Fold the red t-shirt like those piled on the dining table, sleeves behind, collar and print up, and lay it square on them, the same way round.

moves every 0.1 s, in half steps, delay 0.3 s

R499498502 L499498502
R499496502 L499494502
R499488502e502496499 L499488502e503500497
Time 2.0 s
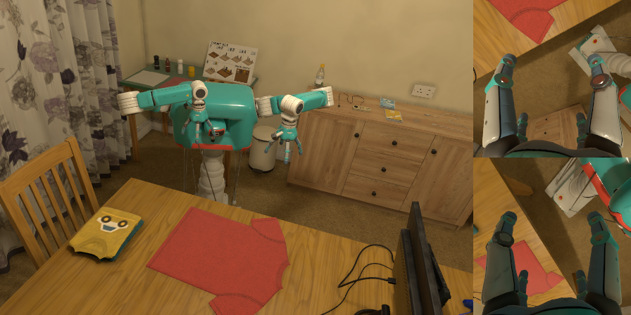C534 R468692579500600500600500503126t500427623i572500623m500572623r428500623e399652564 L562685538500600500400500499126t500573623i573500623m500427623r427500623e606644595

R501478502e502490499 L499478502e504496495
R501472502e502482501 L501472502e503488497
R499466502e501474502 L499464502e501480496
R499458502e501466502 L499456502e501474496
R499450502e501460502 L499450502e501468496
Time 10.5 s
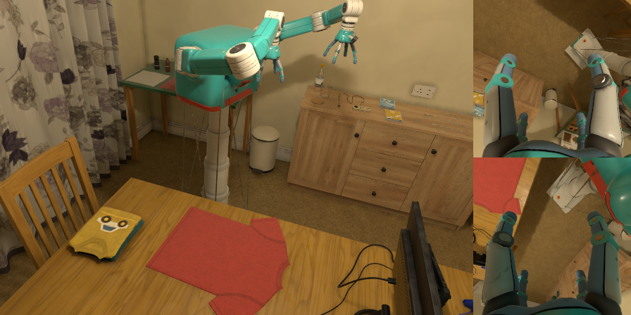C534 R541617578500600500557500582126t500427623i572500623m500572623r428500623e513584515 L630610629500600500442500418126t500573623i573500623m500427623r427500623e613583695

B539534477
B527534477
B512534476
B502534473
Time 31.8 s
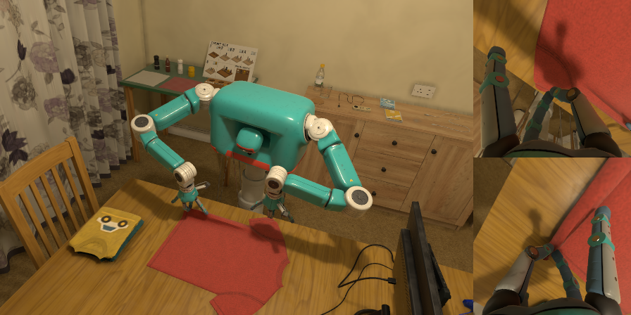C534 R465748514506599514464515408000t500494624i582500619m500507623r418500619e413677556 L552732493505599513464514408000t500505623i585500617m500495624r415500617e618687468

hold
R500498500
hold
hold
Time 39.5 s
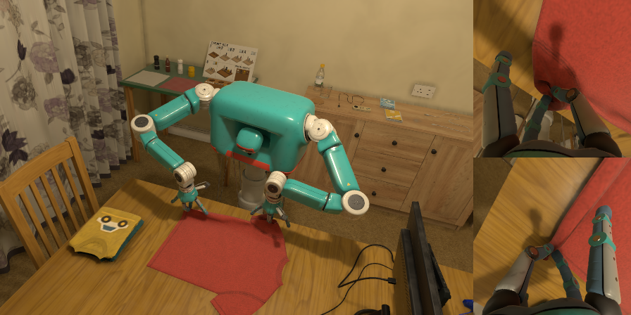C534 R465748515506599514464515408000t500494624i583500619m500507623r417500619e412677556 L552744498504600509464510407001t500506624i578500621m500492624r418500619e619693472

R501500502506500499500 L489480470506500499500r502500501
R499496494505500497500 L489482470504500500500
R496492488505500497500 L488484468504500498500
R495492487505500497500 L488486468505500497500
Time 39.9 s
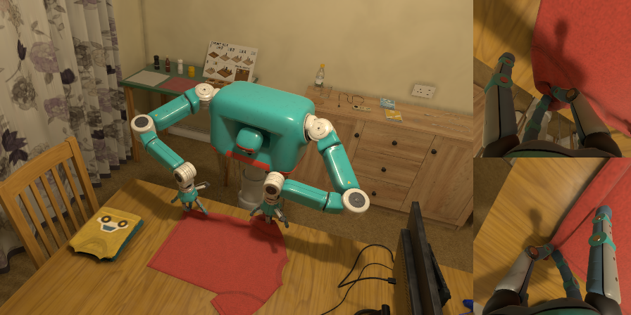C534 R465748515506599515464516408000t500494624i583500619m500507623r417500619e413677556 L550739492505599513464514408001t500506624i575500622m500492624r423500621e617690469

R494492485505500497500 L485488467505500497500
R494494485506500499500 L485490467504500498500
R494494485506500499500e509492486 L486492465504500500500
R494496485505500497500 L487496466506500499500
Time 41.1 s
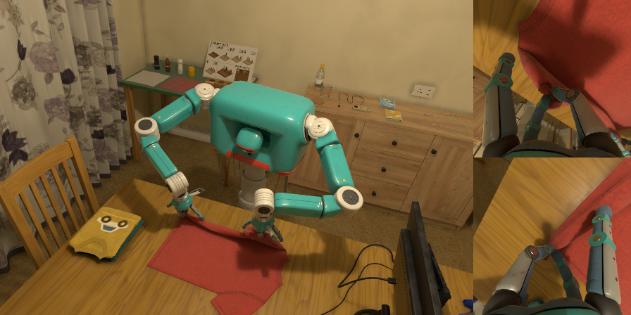C534 R462748506511595528465530411000t500494624i583500619m500507623r417500619e418677549 L541737470510596525464526410001t500506624i575500622m500492624r424500622e608685465

R496506488505500497500 L491516473505500497500
R497506490505500497500 L491518475505500497500
R496508493506500499500 L492520480504500498500
R496508493506500499500 L492520481504500498500
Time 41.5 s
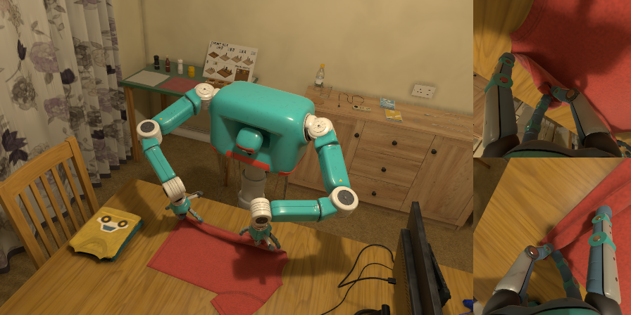C534 R461749504512594532466535413000t500494624i583500619m500507623r417500619e421678547 L538740464511595528465530411001t500506624i575500622m500492624r424500622e604685465

R497506495504500498500 L495516487
R499502498502500499500 L497508495502500499500
hold
hold
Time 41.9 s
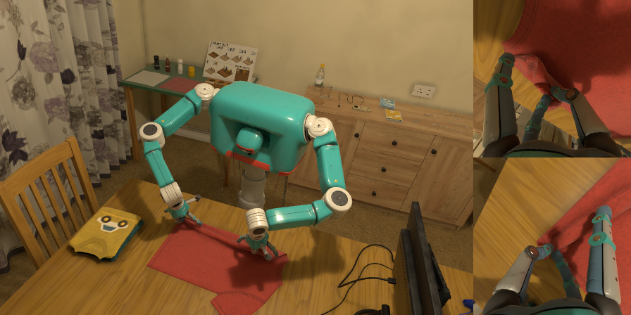C534 R460751501514592537467539414000t500494624i583500619m500507623r417500619e424680545 L537744459513594532466534412001t500505624i575500622m500492624r424500622e599686465

hold
R499500498502500499500 L502502499500500500500
R499502498504500498500 L501510497502500499500
R501506497504500498500 L501516497504500498500
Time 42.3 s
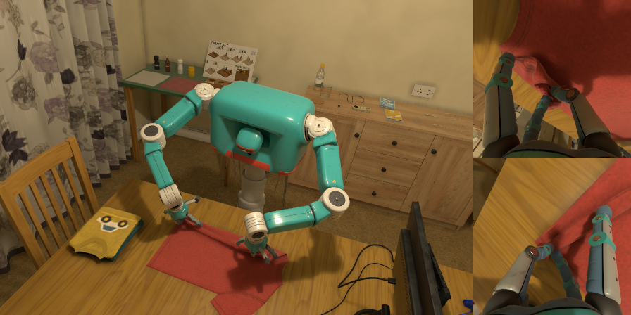C534 R460752501514592538467540415000t500494624i583500619m500507623r417500619e425680544 L536746459513594533466535413001t500505624i575500622m500492624r424500622e597687465

R498506496504500498500 L499518498506500499500
R498506496506500499500 L502520499
R499506498506500499500 L502520499504500498500
R501506497504500498500 L501516497504500498500
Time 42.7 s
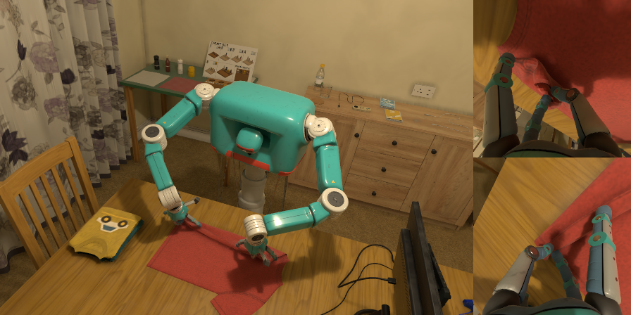C534 R460753500515591539467542415000t500494624i583500619m500507623r417500619e427681543 L536748458514593534466537413001t500505624i575500622m500492624r424500622e596688465

R499504498504500498500 L499512498504500498500
hold
hold
R501498502
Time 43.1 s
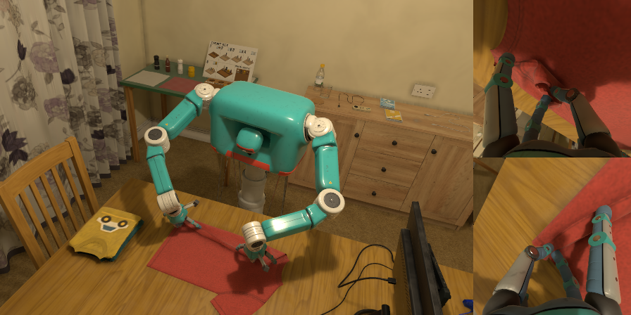C534 R460754500517589543468546417000t500494624i583500619m500507623r417500619e430682542 L536753457515592537466540415001t500505624i575500622m500491624r424500622e594689466

hold
Rt500528478i502500498m500466469r498500498 Lt500474479i501500499m500538466
R502496499t500518486i504500497m500476480r496500497 L500496500t500485487i506500497m500526478r495500497
R501496497t500497496i506500496m500499495r494500496 L499496498t500508497i514500492m500500494r488500494
R500494496t500484500i512500491m500518500r488500491 L498496496t500520500i519500488m500479499r484500491
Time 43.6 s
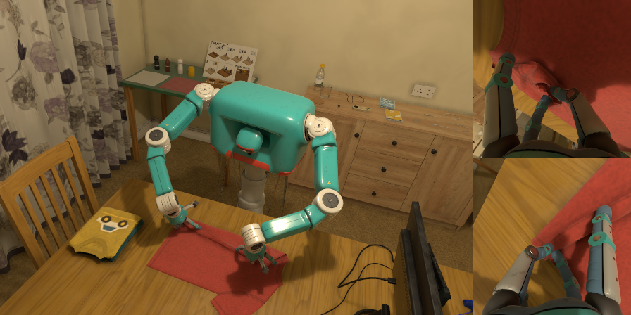C534 R459755499517588544468547418000t500494624i583500619m500507623r417500619e431683541 L536754457515591538467541415001t500505624i575500622m500491624r424500622e593690466

R498494496t500479500i511500492m500521501r489500492 L498496496t500525500i516500489m500474500r485500490
R498496496t500479501i507500495m500522502r493500495 L500494496t500523501m500474502r490500492
R498496496t500490500m500511501 L500494496t500511500m500487501
Rt500498500i504500497m500504500r496500497 L498494496t500503500i502500498m500496500r497500497
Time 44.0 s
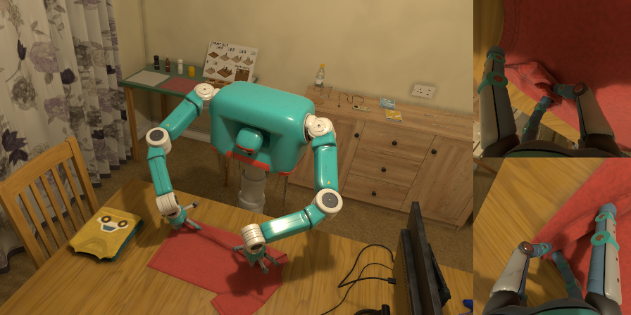C534 R459755499517588544468547418012t500486622i588500615m500512621r412500615e431683541 L536753457515591538467541415018t500517622i589500614m500486621r412500615e592690466

R499494498 L499494498r497500497
R498494496i503500497m500499500r497500497 L499494498m500501500r497500497
R499494494i502500498r498500498 L500494496r498500498
R496492488496500502500 L496492488496500502500
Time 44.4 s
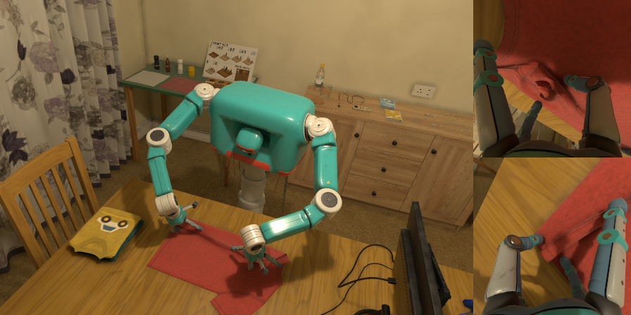C534 R459754498517588544468547418042t500472623i594500610m500527623r406500610e432682540 L536753456515591538467541415052t500533623i596500609m500467623r407500611e592689466

R492490480492500502500i503500497r497500497 L493490483493500504500
R489488474488500504500 L491486478491500505500r498500498
R490486472487500505500 L490484476488500504500r498500498
R491482473486500507500 L491482478488500504500
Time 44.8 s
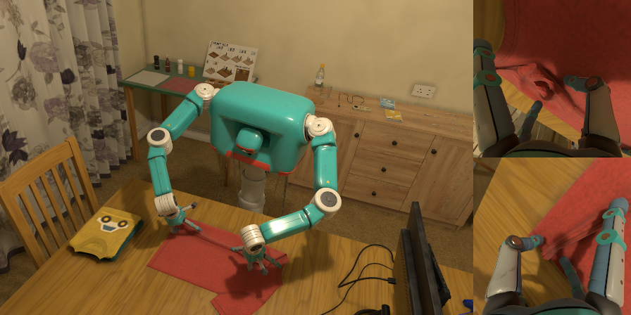C534 R458753495516589542468545417040t500473623i594500611m500527623r406500611e433682539 L535752453514592537466539414051t500532623i596500608m500468623r408500612e591688466

R490478476485500506500 L493480479487500505500
R492476480485500506500 L493478479487500505500
R492476480485500506500 L492476481487500505500r496500497
R493474479483500507500e485476501 L492472481486500507500
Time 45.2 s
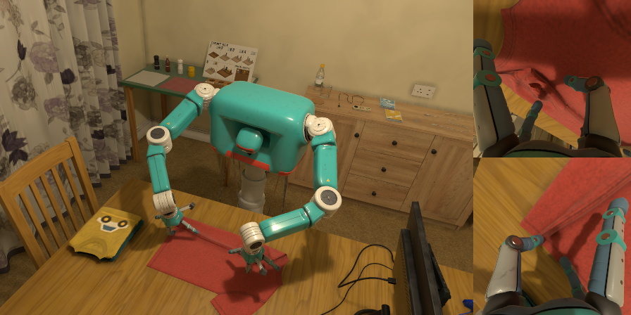C534 R455751489513593533466536413040t500473623i594500610m500527623r406500610e433679538 L533749448512595529465532412050t500532623i596500608m500468623r410500614e590686465

R494472480483500507500 L495470482486500507500
R493470483483500507500 L496470484487500505500r497500497
R494470485483500507500 L495470487487500505500r497500497
R494470489485500506500 L496468488487500505500r497500497
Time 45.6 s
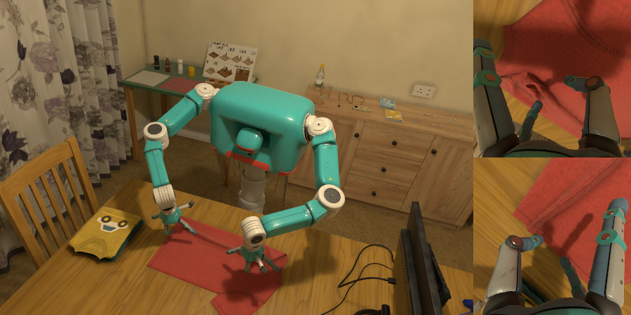C534 R453746484509597522465524410040t500473623i594500610m500527623r406500610e430675539 L531744443507598519464521409050t500532623i596500608m500468623r408500612e592683463

R498470492485500506500 L497468490487500505500r498500498
R497470495485500506500 L499468494487500505500
R498472496487500505500 L498470496489500506500
R499476498488500504500 L499472498491500505500r498500498
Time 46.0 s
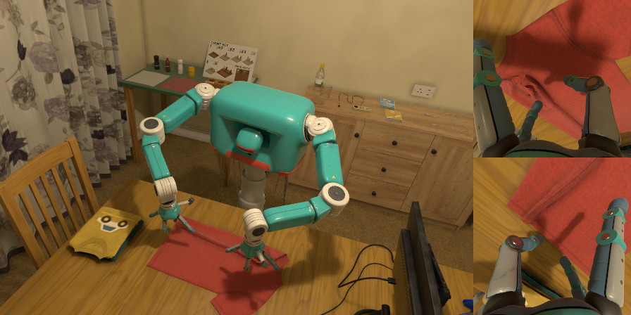C534 R452740481504599511464511408040t500473623i594500610m500527623r406500610e426671540 L530738440504599510464510407050t500532623i596500608m500468623r407500612e594680462

R500478500490500503500 L502476499492500502500r496500496
L501484502
L501494502498500501500
hold
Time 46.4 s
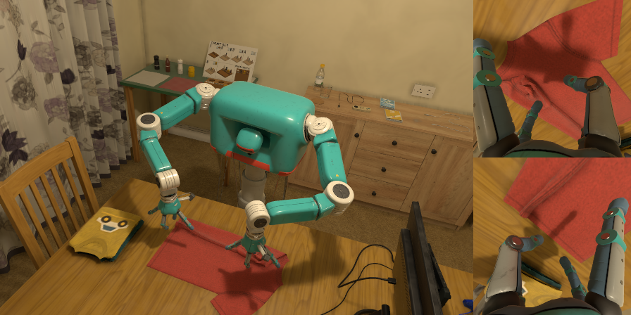C534 R451735479501600501463501407040t500473623i594500610m500527623r406500610e422667543 L529733438500600502463502407050t500532623i596500608m500468623r409500613e597677461

hold
R505496509496500502500t500495500m500505500 L507498517496500502500t500505500m500495500
R506498515491500505500t500487500m500513500 L513498529492500502500t500513500m500486500
R508500520489500506500t500479500m500521500 L518500538488500504500t500519500m500480500
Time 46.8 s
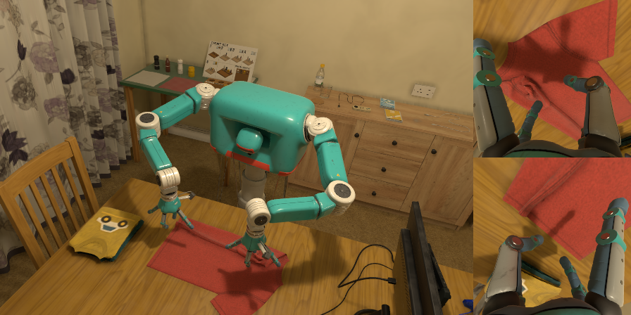C534 R451734479500600500464500407040t500473623i594500610m500527623r406500610e421667543 L529732438500600500463500407050t500532623i596500608m500468623r408500612e598677461

R509500522487500505500t500480500m500521500 L519502540488500507500m500484500
R509502522485500506500 L520506542488500507500
R509504522485500506500 L520506542485500506500t500503500
R510506519485500506500e487496514 L517510541483500507500
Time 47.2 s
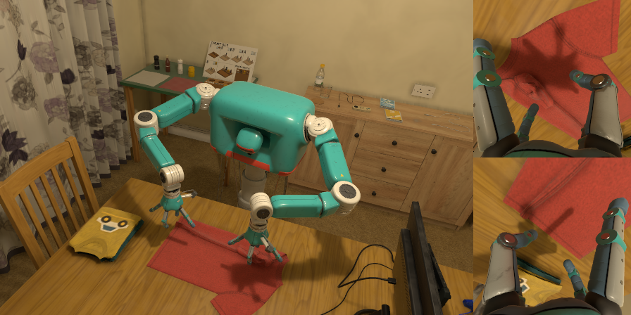C534 R453735482497600494464493407068t500458624i594500610m500540623r406500610e419666546 L532732444498600494463493407078t500546623i596500608m500455623r408500612e603677462

R508508520483500507500t500499500 L518514538483500507500
R510510519483498507500 L518516534483500507500
R508512519483498507500 L514518531483500507500
R506514515483500507500 L511520526483500507500
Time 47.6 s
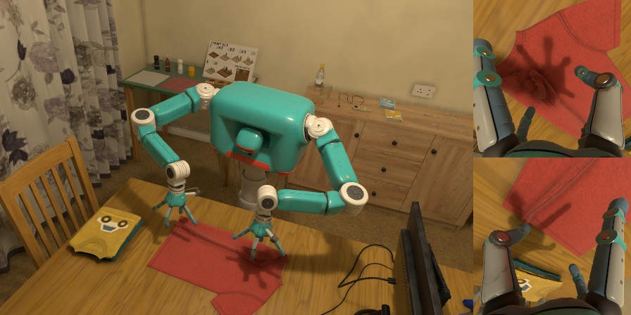C534 R454736486493598482464481409088t500449623i594500610m500551623r406500610e415666549 L535734452493598482464481409089t500552623i596500608m500449623r408500612e611679464

R505516513483500507500 L508522520485500506500
R506520511487500505500 L506524515488500504500
R505524509492500502500 L504526512492500502500
R504532507 L504532507
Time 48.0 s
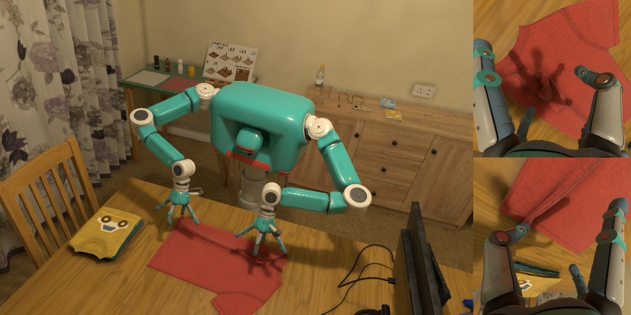C534 R456739489488595470466467412089t500449623i594500610m500551623r406500610e412668553 L538739458488595470466468412090t500552623i596500608m500449623r408500612e616683466

R501538506 L503538505498500501500
R500538504 L502538504
R501534502 L500532500
R500520496 L498520492
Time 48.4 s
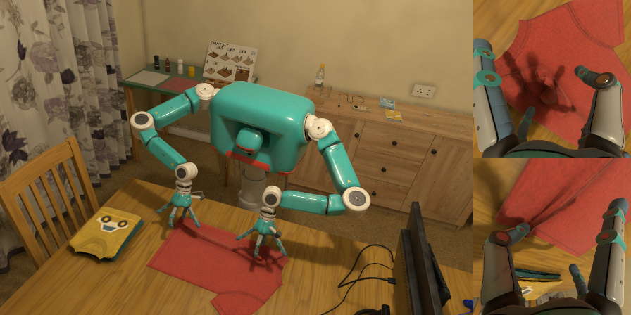C534 R456746490487593465466463414089t500449623i594500610m500551623r406500610e412673554 L539745459487593466466463413090t500552623i596500608m500449623r408500612e617687468

R498506492 L495506487
R497498490 L493498483
R497496490e502492495 L492496481
R497496490 L492496481
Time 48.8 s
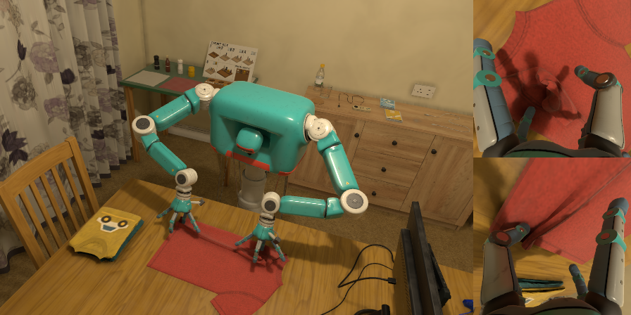C534 R456752490487593465466463414089t500449623i594500610m500551623r406500610e414677554 L539752459487593465466463414090t500552623i596500608m500449623r408500612e617691470

R494498489 L492496481
R495498491 L492496481
R497496490 L493496483
R496496488 L495498482
